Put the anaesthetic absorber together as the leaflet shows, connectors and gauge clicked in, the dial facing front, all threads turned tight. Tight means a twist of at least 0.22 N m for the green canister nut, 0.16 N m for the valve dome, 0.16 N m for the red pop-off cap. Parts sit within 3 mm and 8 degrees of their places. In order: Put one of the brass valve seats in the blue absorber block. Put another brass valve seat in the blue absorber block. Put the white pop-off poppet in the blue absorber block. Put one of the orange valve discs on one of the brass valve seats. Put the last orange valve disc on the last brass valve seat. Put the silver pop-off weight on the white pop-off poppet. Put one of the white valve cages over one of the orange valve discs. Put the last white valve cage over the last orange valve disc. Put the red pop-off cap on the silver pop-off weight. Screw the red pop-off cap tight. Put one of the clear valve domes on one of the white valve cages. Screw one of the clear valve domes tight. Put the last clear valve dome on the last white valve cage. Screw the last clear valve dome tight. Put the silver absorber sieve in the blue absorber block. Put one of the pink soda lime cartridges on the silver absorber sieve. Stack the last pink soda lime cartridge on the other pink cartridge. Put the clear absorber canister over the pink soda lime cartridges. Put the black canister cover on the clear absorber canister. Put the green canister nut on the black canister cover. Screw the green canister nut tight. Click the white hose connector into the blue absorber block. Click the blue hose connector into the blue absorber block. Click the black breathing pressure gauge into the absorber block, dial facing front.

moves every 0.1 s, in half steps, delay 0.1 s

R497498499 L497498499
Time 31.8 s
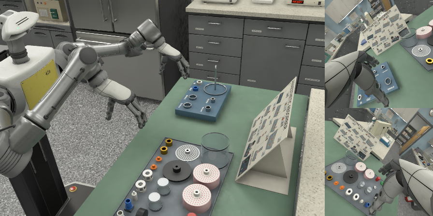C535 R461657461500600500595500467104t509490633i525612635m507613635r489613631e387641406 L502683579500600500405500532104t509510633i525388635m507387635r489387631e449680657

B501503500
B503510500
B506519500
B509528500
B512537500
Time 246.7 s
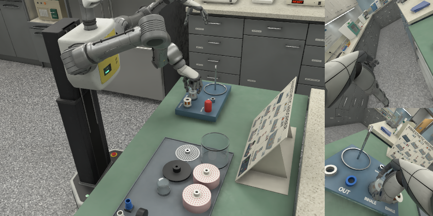C535 R527722602500600501588501452024t514523634i521578636m507548567r489546560e483617545 L541674719499600500400499496104t509510633i525388635m507387635r489387631e461673767

Rt502521495
Rt502521495
R497498499500500500500t501521495
Rt501521495
Rt501521495
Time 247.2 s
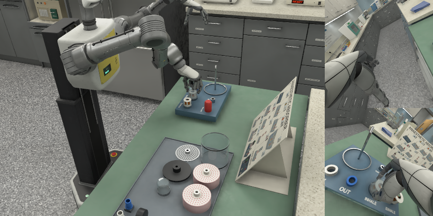C535 R527722603500600502588501453024t514523634i519577635m507548567r489546560e483617545 L541674719499600500400499496104t509510633i525388635m507387635r489387631e461673767

Rt501521495
Rt501521495
R497498499500500500500t500521495
Rt500521495
Rt500521495
Rt500521495
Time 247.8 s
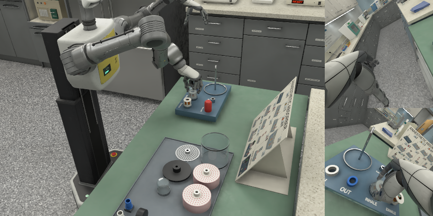C535 R528722603500600502588501453025t514522634i519578636m507548567r489546560e483618545 L541674719499600500400499496104t509510633i525388635m507387635r489387631e461674767

Rt500513497i500487497
Rt500502500i500498500
Rt500499500i500501500
hold
Rt500499500i500501500
hold
Rt499496500i500504500
Rt499495500i499506500m500499505r500498504
Ri498506500m500498508r500499506
Rt500498500i498502500m500498508r500500507
R496498495m500500507r500499506
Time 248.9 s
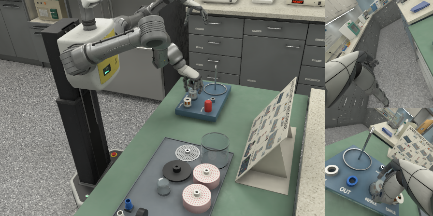C535 R527722603500600502588501453033t513517634i517585636m507547573r489545565e483618545 L541674719499600500400499496104t509510633i525388635m507387635r489387631e461674767

R491498489498504501500m500501505r500499505
R490498487497506499500
R494498492497506499500r500499502
Rt500501500
R497498499500502500500
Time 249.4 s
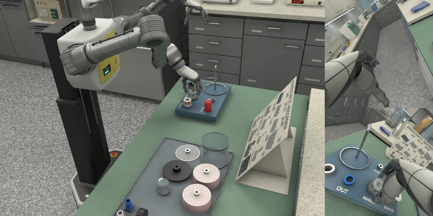C535 R526722601500600500586500450034t513516634i517585636m507547580r489544571e483617545 L541674719499600500400499496104t509510633i525388635m507387635r489387631e461674767

hold
Rm500500501
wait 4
R497498497
hold
hold
